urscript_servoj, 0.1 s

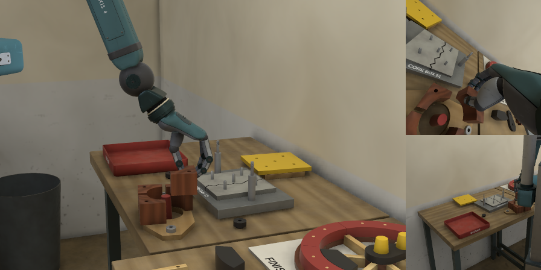R joints -36 60 100 -16 -4, 527 353 971, 3 -3 -100, 78 63 0, 17, tips 15 31 124, 24 60 125, 5 64 125. Torso joints 876. Base. Camera 1360 -546 1361, -64 73 -24, 75 66 0
servoj([-0.6250, 1.0424, 1.7388, -0.2877, -0.0640])
rq_move(210)
set_thumb([0.015, 0.031, 0.124])
set_index([0.024, 0.060, 0.125])
set_middle([0.005, 0.064, 0.125])
set_torso([0.876])
set_base([0.000, 0.000, 0.0000])

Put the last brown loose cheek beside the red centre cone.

servoj([-0.6188, 1.1754, 1.6611, -0.3440, -0.0688])
rq_move(250)
set_thumb([0.017, 0.066, 0.108])
set_index([0.021, 0.042, 0.118])
set_middle([0.006, 0.045, 0.116])
set_base([0.000, 0.000, 0.0003])
